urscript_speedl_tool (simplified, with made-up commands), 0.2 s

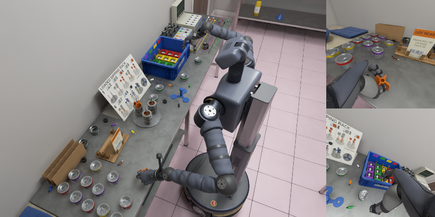R 151 992 1479, -7 100 -7, -74 0 68, 80, tips 15 -1 125, 23 94 126, 6 94 125, -10 40 66, -22 39 60. L -157 1270 665, -22 78 59, 94 0 34, 16, tips 15 -33 123, 23 -63 125, 7 -65 125, -10 -40 61, -21 -40 55. Base. Camera 1305, -3 74 67, 100 4 0

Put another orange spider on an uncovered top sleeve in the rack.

right: speedl(in_tool([0.000, 0.000, 0.000, 0.00, 0.00, 0.00]), a=5)
right: rq_move(42)
right: set_thumb([0.000, 0.000, 0.000])
right: set_index([0.000, 0.000, 0.000])
right: set_middle([0.000, 0.000, 0.000])
right: set_ring([0.000, 0.000, 0.000])
right: set_little([0.000, 0.000, 0.000])
left: speedl(in_tool([0.008, 0.000, -0.009, 0.00, 0.00, 0.00]), a=5)
left: rq_move(251)
left: set_thumb([0.000, 0.006, 0.000])
left: set_index([0.004, -0.008, 0.000])
left: set_middle([0.001, -0.008, 0.000])
left: set_ring([0.000, 0.000, -0.009])
left: set_little([0.000, -0.003, -0.007])
set_base([0.000, 0.000, 0.00])
